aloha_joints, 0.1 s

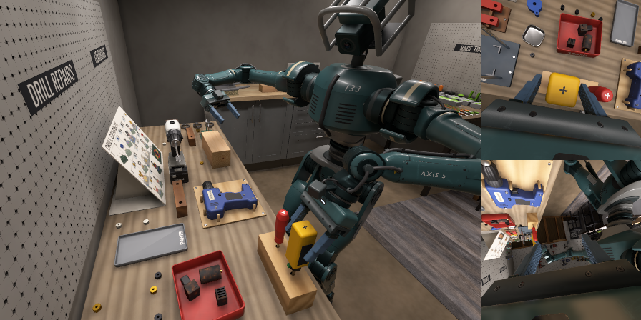R joints 79 84 -80 102 149 -84 -88, 357 -288 269, -17 85 -50, -98 -20 -1, 78. L joints 86 64 -88 111 72 -64 34, 522 262 186, 47 -15 -87, -29 -96 0, 73. Torso joints 427. Base. Camera 844 475 592, -51 -70 -50, -82 57 3
[1.502, 1.113, -1.535, 1.936, 1.257, -1.115, 0.591, 0.66, 1.384, 1.474, -1.395, 1.780, 2.593, -1.471, -1.528, 0.71, 0.427, 0.000, 0.000, 0.000]

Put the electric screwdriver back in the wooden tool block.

[1.565, 1.168, -1.484, 2.004, 1.335, -1.212, 0.578, 1.00, 1.384, 1.474, -1.395, 1.780, 2.593, -1.471, -1.528, 0.71, 0.427, 0.000, 0.000, 0.000]
